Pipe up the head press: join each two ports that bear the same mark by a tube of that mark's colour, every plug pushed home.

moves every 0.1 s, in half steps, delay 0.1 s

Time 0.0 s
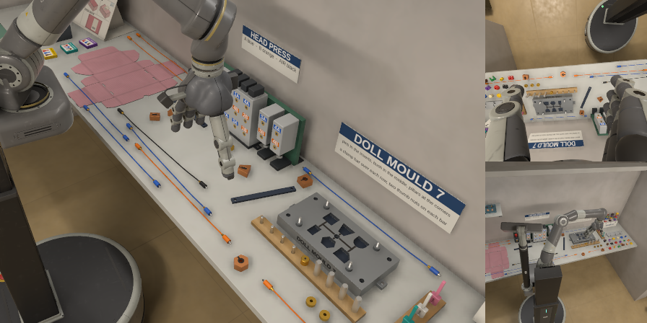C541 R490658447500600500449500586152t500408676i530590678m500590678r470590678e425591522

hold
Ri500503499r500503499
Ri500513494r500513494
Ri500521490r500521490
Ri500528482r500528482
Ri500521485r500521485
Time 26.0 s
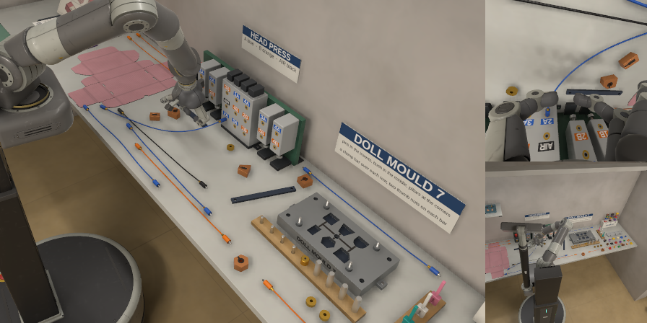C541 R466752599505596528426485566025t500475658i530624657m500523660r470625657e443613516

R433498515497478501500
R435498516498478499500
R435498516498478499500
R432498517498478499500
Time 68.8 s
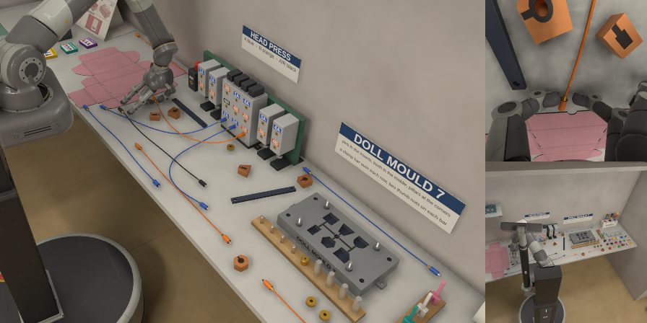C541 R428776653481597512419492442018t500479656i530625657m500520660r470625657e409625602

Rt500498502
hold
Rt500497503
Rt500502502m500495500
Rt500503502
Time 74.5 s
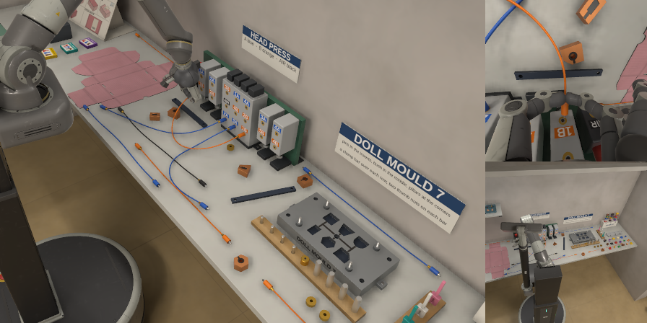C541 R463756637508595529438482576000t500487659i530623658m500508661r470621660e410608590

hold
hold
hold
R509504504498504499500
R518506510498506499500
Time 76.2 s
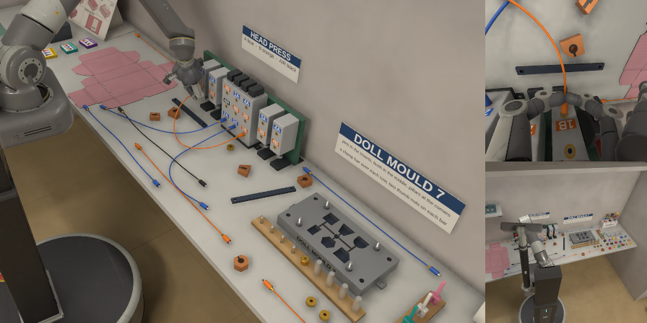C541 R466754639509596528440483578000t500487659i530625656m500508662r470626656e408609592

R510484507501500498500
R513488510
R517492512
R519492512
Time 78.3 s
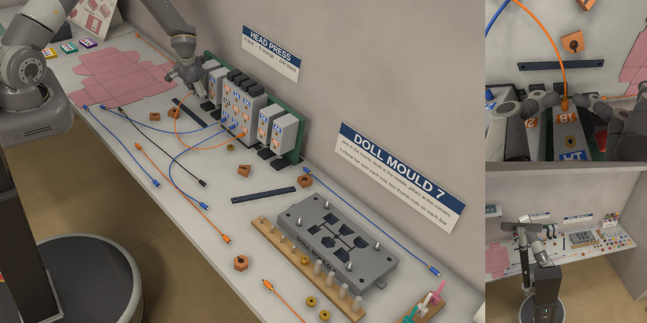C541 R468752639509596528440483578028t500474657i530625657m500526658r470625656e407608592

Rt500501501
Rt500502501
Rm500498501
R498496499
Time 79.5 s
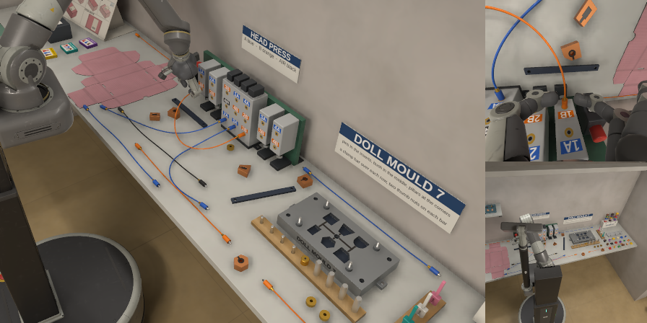C541 R461746633509595528439483578025t500475658i530625657m500523660r470625657e404600586

R456486477497492501500
R448490478497490501500
R446492484498486499500
R447498493498482499500
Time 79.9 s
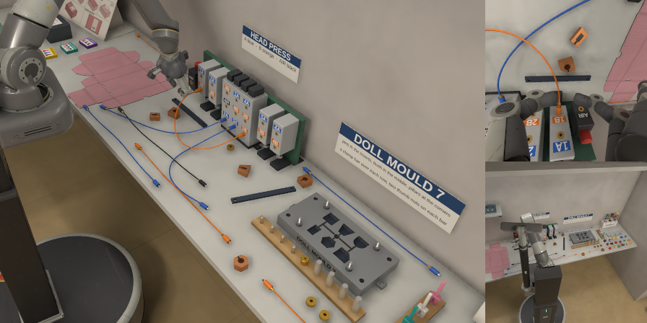C541 R451743629508596528433484573025t500475658i530625657m500523660r470625657e400594582

R445504501497478501500
R442508508497476501500
R441510510496474498500
R441510510496474498500
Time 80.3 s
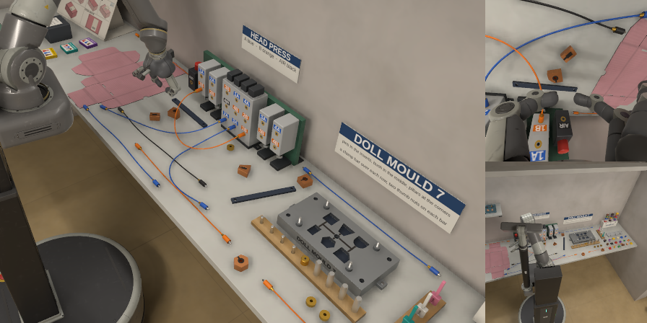C541 R438745630503596527421486560025t500475658i530625657m500523660r470625657e397592582

R441512510498472499500
R441512510498472499500e497500501
R441512510498472499500e492500503
R439512511497472497500e488500508
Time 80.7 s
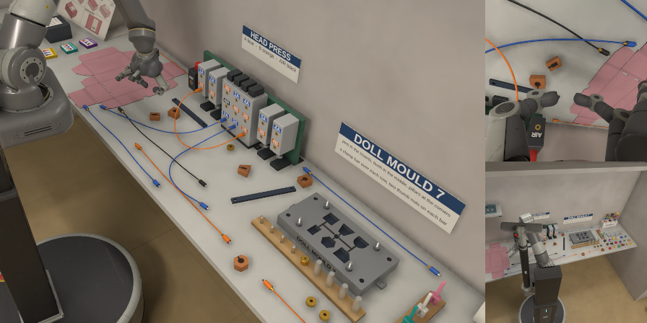C541 R425747632499597525410488542025t500475658i530625657m500523660r470625657e395592583

R440512514497474497500e487502510
R443512511498474499500e489504511
R445514507498474499500e491506511
R447516506498476499500e495506513
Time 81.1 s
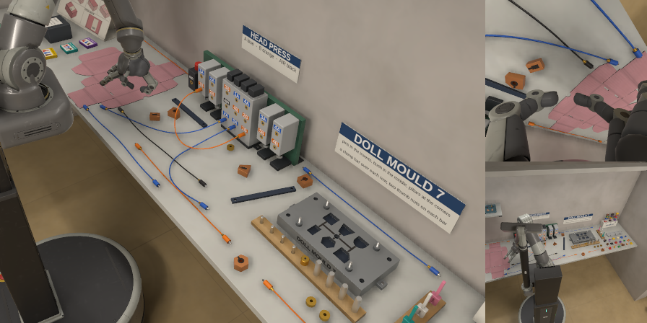C541 R412750635496597523403490523025t500475658i530625657m500523660r470625657e392593585

R449518509498478499500e496508514
R456520505499482497500e499510513
R466518503501486498500e502510510
R474516500500490500500e508510508
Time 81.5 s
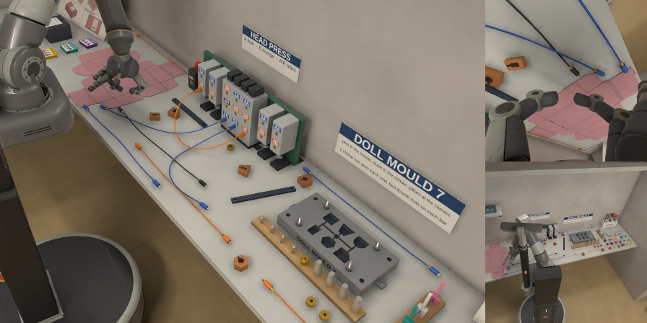C541 R402754636494597522401492509025t500475658i530625657m500523660r470625657e392595588

R479518498500492500500e512512507
R483514499500494500500e511510505
Re506504501
hold
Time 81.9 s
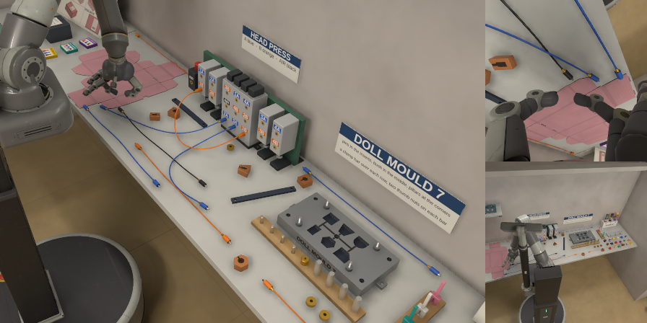C541 R399757636493598521400492505025t500475658i530625657m500523660r470625657e393596589

hold
hold
R501534494
R500566489499502502500
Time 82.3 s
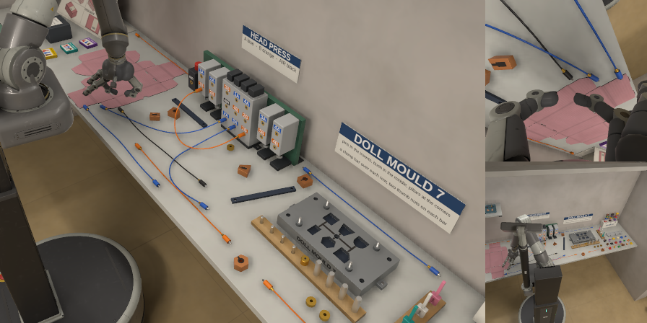C541 R399760635493598521400492505025t500475658i530625657m500523660r470625657e397599590

R501572487
R501560492502502501500
R499546493
R500534496
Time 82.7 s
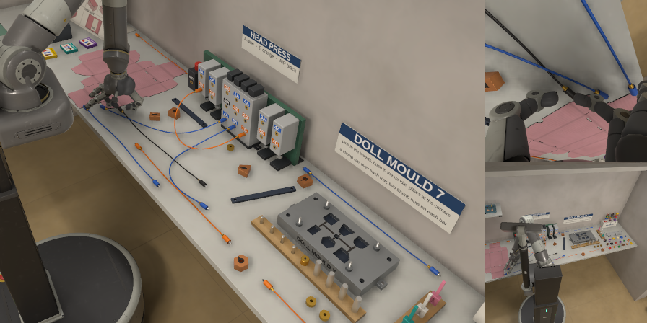C541 R399773633493597521401491506025t500475658i530625657m500523660r470625657e414612590

R500522500
R499514502
hold
hold
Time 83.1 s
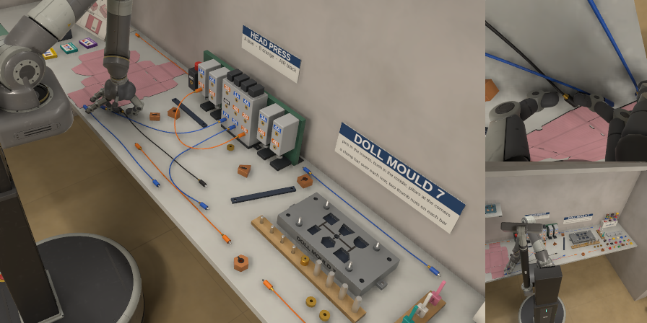C541 R399776633493597522401492506024t500476656i530625657m500523660r470625657e417615590

R498506499t500502502m500496500
Rt500503502m500495500
Rm500495500
Rt500503501m500495500
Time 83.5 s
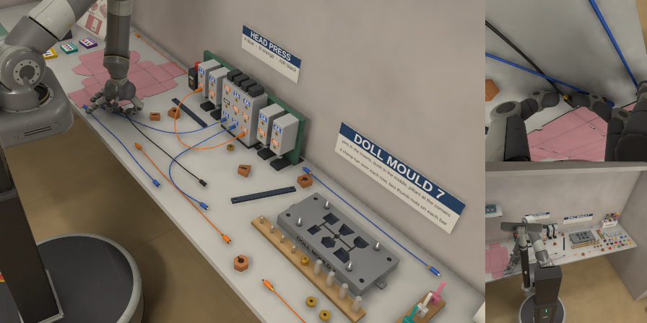C541 R399776633494597522400492506018t500478656i530625657m500519660r470625657e417615590

Rm500495500
Rt500502501m500495500
Rt500502501m500495500
Rt500503502m500495500
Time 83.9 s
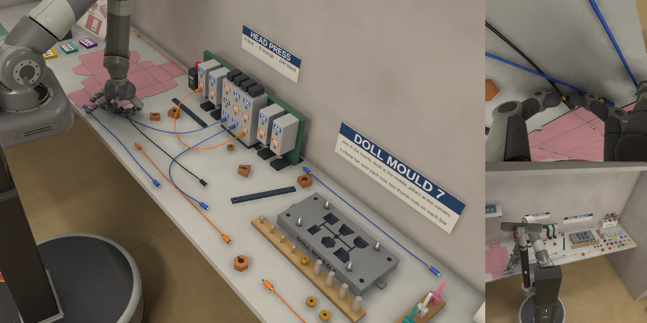C541 R399776633494597522400492506011t500480656i530625657m500514660r470625657e417615590

Rt500500502m500499500
Rt500502500i500498502m500495497r500498502
Ri500496504m500494497r500497503
Ri500495504r500496504
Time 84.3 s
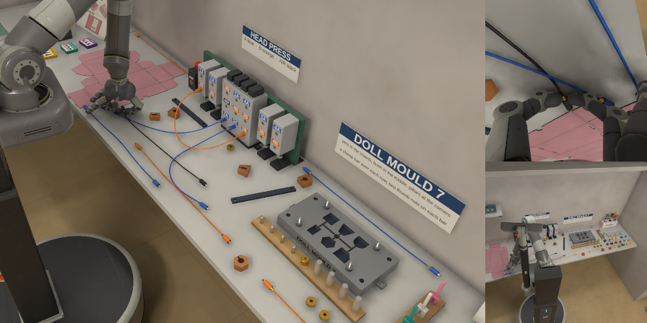C541 R399776633493597521401492506006t500482656i530623658m500511659r470623658e417615590

Rt500502500i500495504r500495504
Rt500503500i500496503m500495498r500495504
Ri500497503m500494497r500496503
Rt500504499i500497503m500493496r500497502
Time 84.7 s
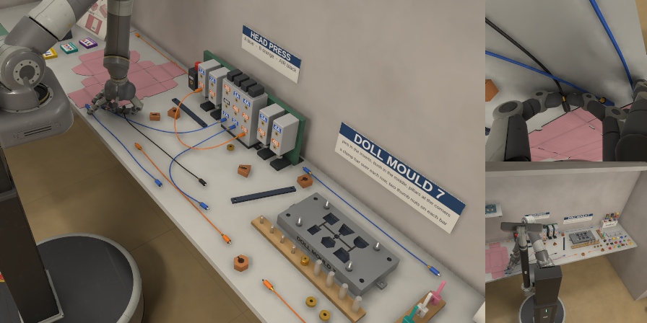C541 R399776633493597522401492506005t500482656i530619662m500510659r470618662e417615590

Rt500505499i500496503m500492496r500497502
Ri500499500r500497502
Rt500504499m500494497
Rt500505499i500496502m500493496r500498501
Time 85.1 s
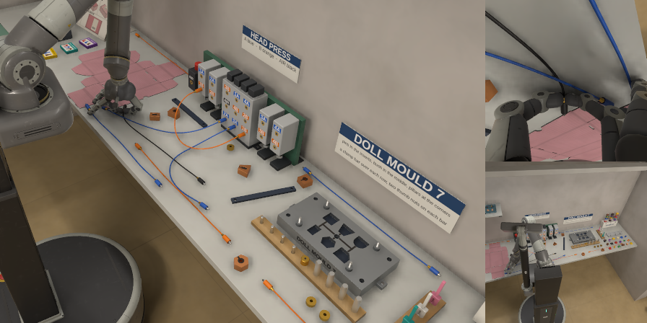C541 R399777633493597521401491506000t500484656i530618662m500507658r470615664e417615590

R500500500i500496503m500492496r500498501
R497482501500502500500t500505499m500491496r500499501
R500460500500508500500t500506498i500497503m500490495r500499501
R510432498501522498500t500507498i500496503m500489494r500498502
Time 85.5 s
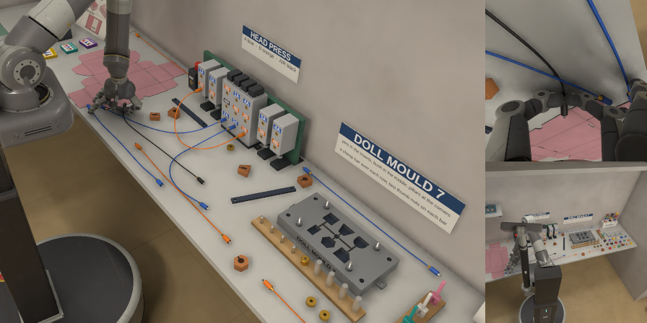C541 R399772633493597522401491509000t500485656i530614665m500507659r470614665e414611589

R518418494502532496500t500507497i500494504m500488493r500494504
R512444497501524498500t500508497i500494504m500487493r500493504
R503482499t500508496i500494504m500486492r500494504
R500500500498500499500t500509496m500485491
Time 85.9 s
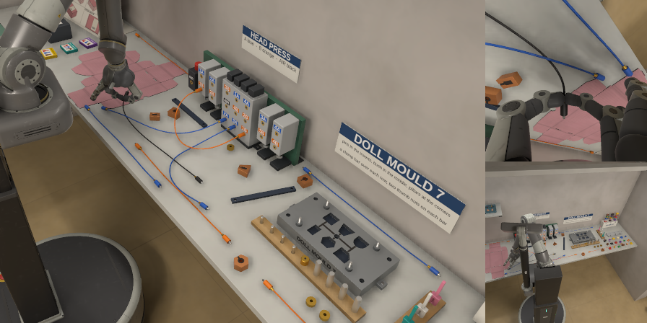C541 R401761633498597523403493525000t500486657i530608669m500507660r470607670e405600585

Rt500510495i500498501m500484490r500499501
Rm500483489
Rt500511494i500501499r500501499
R502502501i500502499m500482488
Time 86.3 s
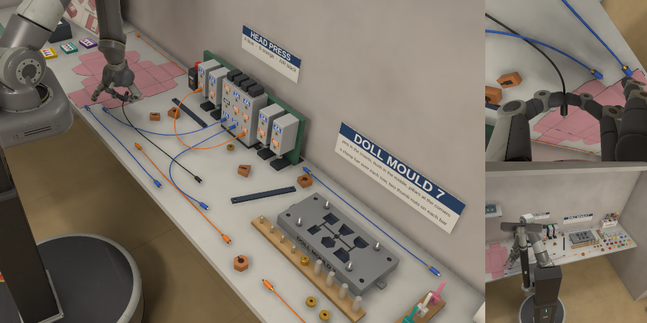C541 R401761633499597523403493524000t500486658i530606671m500507660r470606671e404599586

R510486496500508500500t500512493m500481487
R526460485499522497500
R535440478500532496500t500513492i500499500m500479486
R541444489500536496500e408456498
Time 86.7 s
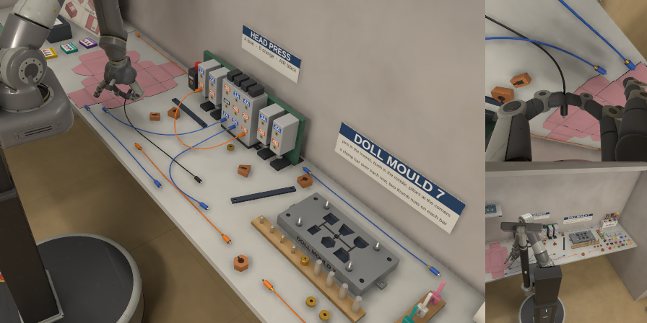C541 R406753630503597522408495538000t500486658i530607670m500507660r470607670e393592584

R551462509500534496500t500514492i500498501m500478485r500499501e417482517
R562476522497534497500m500477484e426502531
R570484530497532497500t500515491m500477483r500498501e442516540
R589496536498528495500t500516490i500498501m500476482r500498501e465534551
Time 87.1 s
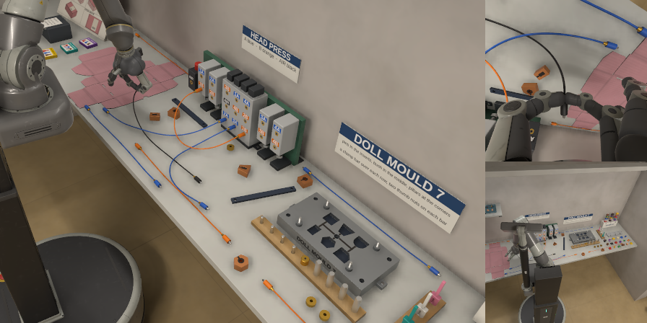C541 R419747634511597520420497560000t500486658i530606671m500506661r470606670e379591589

R606510543500526496500e491550557
R613522541499524497500i500498501m500474481r500498501
R603532539499522497500t500517489i500498501m500474480r500497502
R579546540500518496500i500497502m500473480
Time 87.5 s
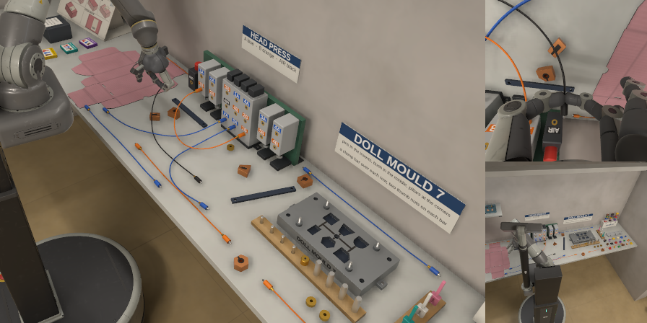C541 R443751643516597516432499573000t500486658i530604671m500507661r470604672e380605602

R557548539502512496500t500518488m500472479
R542530535501506498500m500472478r500498501
R529508523t500519487m500471477
R513500510i500498501m500470477r500498501
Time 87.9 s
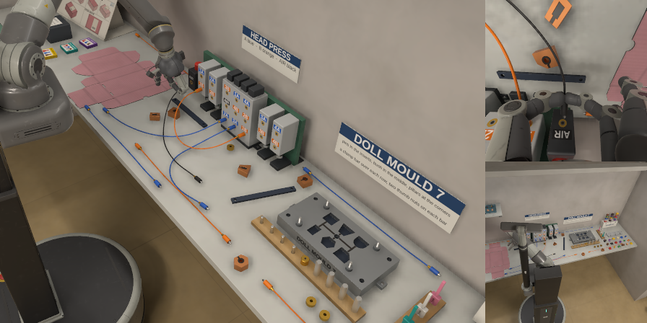C541 R453758650518597515436500577000t500487658i530601673m500507661r470601673e383616609

Rt500517489i500495502m500473480r500495502
Rt500514491i500493503m500478484r500492504
Rt500512493i500493503m500481488
Ri500514492r500514492
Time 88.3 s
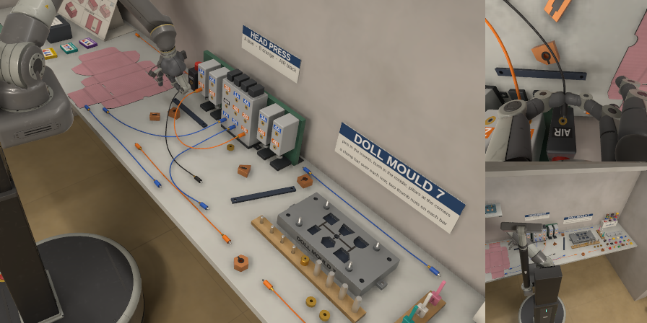C541 R453758650518597515436500577000t500486658i530595676m500506661r470595676e383616609

Ri500521488r500521488
Ri500521487m500481487r500521487
Ri500518487r500519486
Ri500513489r500514489
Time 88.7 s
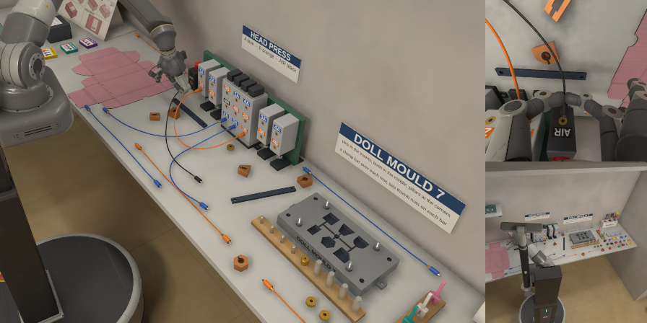C541 R453758650518597515436500577000t500486659i530617663m500506661r470617663e383616609

hold
hold
hold
hold
hold
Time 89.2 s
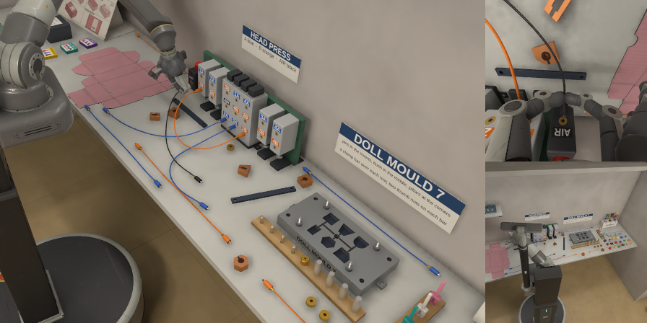C541 R453758650518597515436500577000t500486659i530626655m500506661r470627655e383616609

R508500506501504498500
R515502511
R512502512501504498500
R510502507
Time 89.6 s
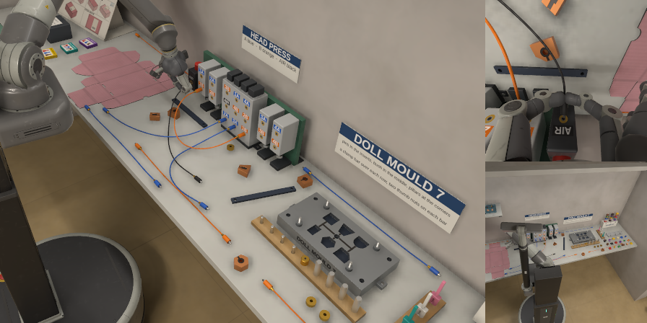C541 R456758652520597515438500579000t500486659i530626655m500506661r470627655e383618610

R508500506
R507498505
R505492504
R502488505
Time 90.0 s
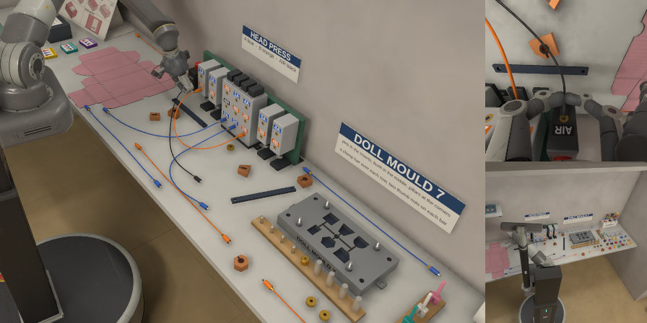C541 R456758652520597515439500579000t500486659i530626655m500506661r470627655e383619611

R503486503
R503484503
R503482503
R505480504
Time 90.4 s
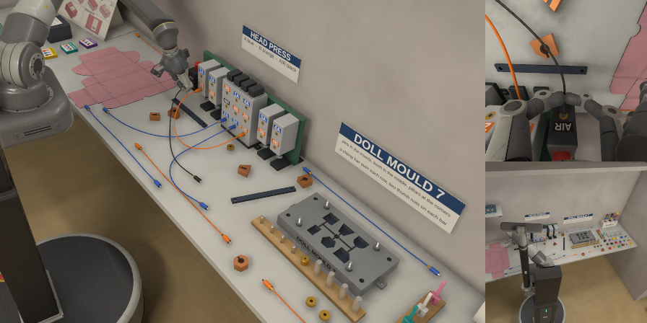C541 R456756652519597515439500579000t500486659i530626655m500507662r470627655e382617610

R507480505
R507482505
R509484508503500499500
R513488510
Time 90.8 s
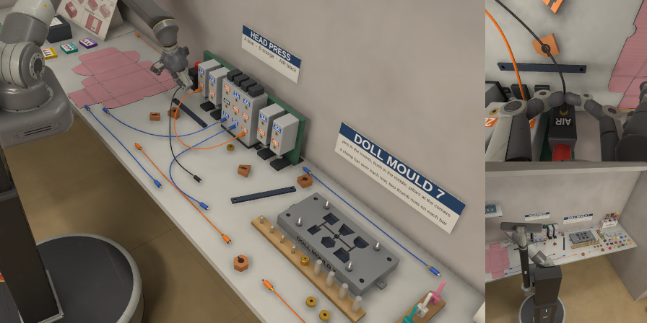C541 R455754652519597514439500579000t500486660i530626655m500507662r470627655e382616610

R516490513
R519490517
R520490515
R523490516
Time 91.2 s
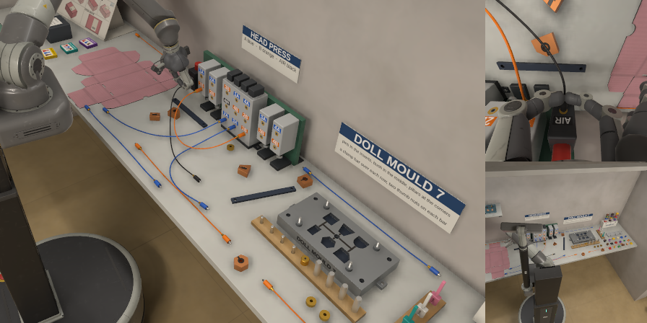C541 R456754653518597514439500579000t500486660i530626655m500507662r470627655e382617610

R524490519e510502498
R526488522e510502498
hold
hold
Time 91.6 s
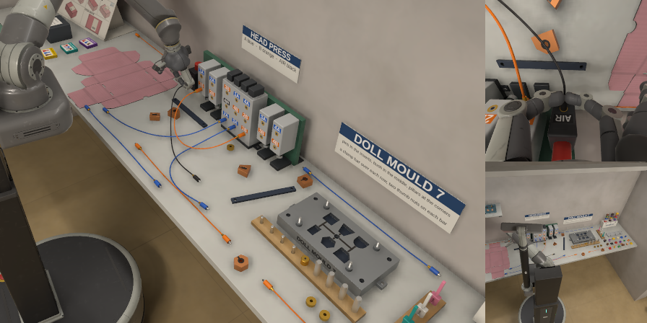C541 R457754653518597514439500579000t500485660i530626655m500507662r470627655e383618610

hold
R509494508
R502496501
R498496499
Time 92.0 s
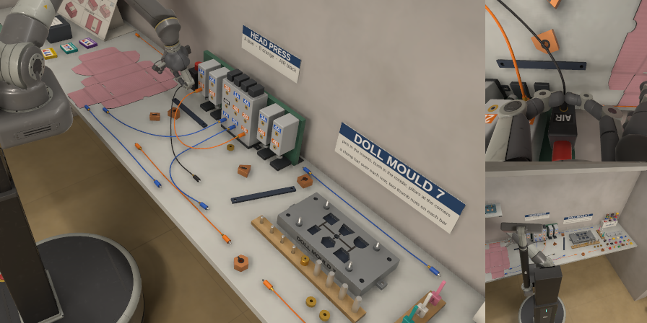C541 R457754653519597515439500579000t500485660i530626655m500507662r470627655e383617609

R498496499
hold
hold
Rt500497498i500499502m500509498r500498502
Rt500491498m500516497
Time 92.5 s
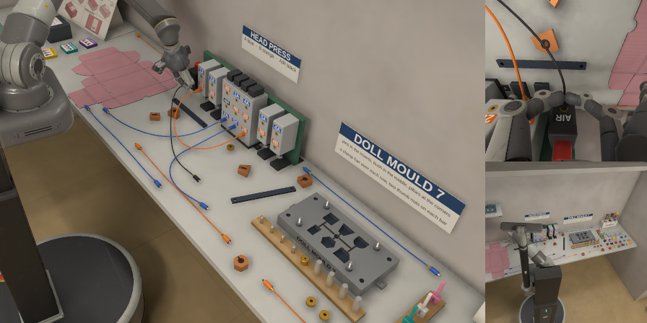C541 R457754653519597515439500579000t500485660i530626655m500508662r470626655e383616609

Rt500490497m500518496
Rm500512499
Rt500497500m500502501
hold
